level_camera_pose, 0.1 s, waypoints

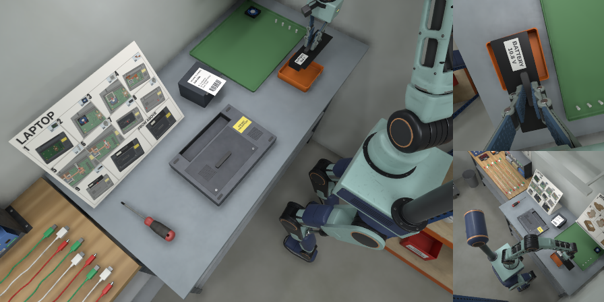R 308 766 820, 0 100 -1, -78 0 62, 13. Base. Camera 884, 0 89 45, 100 0 0
R577692455500600499422500562013 B500500500

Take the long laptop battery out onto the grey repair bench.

R587692464501600500423500564000 B500499500
